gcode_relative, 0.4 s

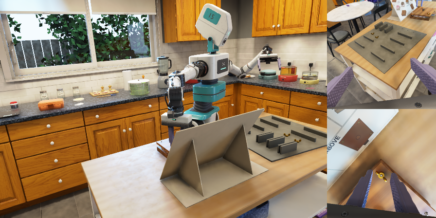R 255 -804 74, 0 0 -100, -99 -17 0, 40. L 404 280 313, 27 -82 -50, -95 -30 -3, 128. Base. Camera 771 -1575 535, -58 77 -28, 81 59 -6

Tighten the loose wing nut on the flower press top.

T1 G91 G1 X0.3 Y-0.1 Z-0.2 A0.0 B0.1 C1.3 S1.5
